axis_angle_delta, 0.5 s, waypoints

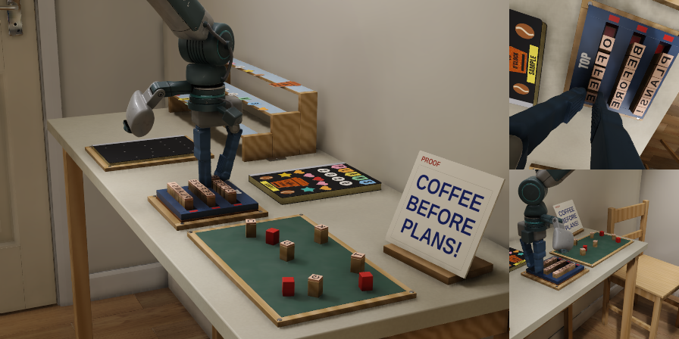R 712 198 28, 0 0 -100, -94 34 0, 15. Camera -233 -922 502, 66 69 -30, 73 -69 0

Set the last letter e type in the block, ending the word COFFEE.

position: -0.1 0.1 0.0; gripper: 3.0
